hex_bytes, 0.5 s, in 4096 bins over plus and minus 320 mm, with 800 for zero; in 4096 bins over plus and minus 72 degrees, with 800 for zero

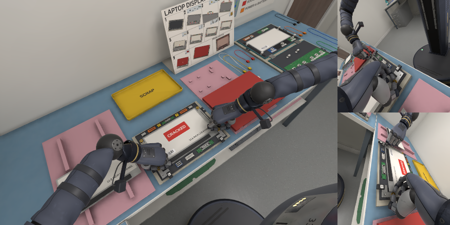R 165 632 357, -6 100 -1, -99 -6 -8, 0, tips 18 35 106, 19 57 108, 6 43 71, -10 40 64, -21 40 57. L -66 631 205, 6 100 0, -99 6 -15, 0, tips 17 -35 106, 19 -56 108, 6 -44 71, -10 -40 63, -22 -39 57. Base. Camera 634, -4 82 58, 100 5 0

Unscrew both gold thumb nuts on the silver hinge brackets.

8038098048078234E3FFF8058127F88037EA7FB8018077EB8018097F18008017F97FE80F8007FA7CA4DFFFF8047EE7F48028097F78017FF7F08018027F38007F97EB800800800
